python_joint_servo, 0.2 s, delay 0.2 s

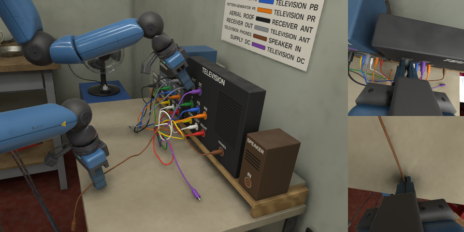R joints -34 -19 101 -3 -71 16, 313 -72 795, 20 7 -98, 32 -95 0, 6. L joints -19 16 95 -10 -78 16, 629 71 1005, 57 -1 -82, -3 -100 0, 12. Torso joints 785. Base. Camera 235 -730 1308, 36 83 -43, 92 -38 5
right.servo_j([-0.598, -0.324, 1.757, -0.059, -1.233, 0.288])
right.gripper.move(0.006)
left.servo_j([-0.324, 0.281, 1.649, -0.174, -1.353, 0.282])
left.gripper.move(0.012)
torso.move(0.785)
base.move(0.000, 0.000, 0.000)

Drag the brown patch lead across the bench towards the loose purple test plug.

right.servo_j([-0.595, -0.327, 1.782, -0.058, -1.255, 0.287])
right.gripper.move(0.000)
left.servo_j([-0.323, 0.282, 1.644, -0.175, -1.334, 0.281])
left.gripper.move(0.000)
